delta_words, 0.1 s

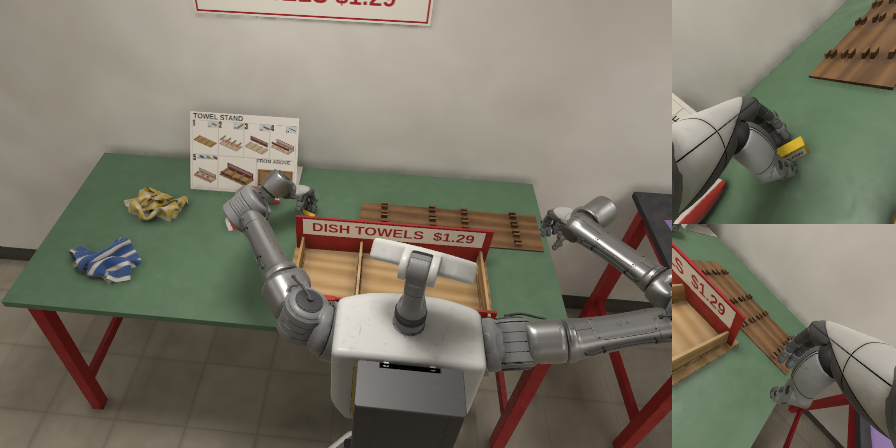R 666 1135 1111, 0 100 0, -16 0 99, 40, tips 14 23 134, 24 79 136, 6 78 135, -11 79 132. L -86 1332 1427, 12 99 -7, -53 0 -85, 35, tips 14 -25 134, 25 -76 135, 6 -77 135, -12 -77 131. Base. Camera 1363, 1 70 72, 100 -1 0

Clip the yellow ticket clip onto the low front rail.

R right 0 close 1t500500500m500499500 L left 1 down 5 near 1 tipnear 1 open 1t500500500i500501500m500501500r500500500 B500500500
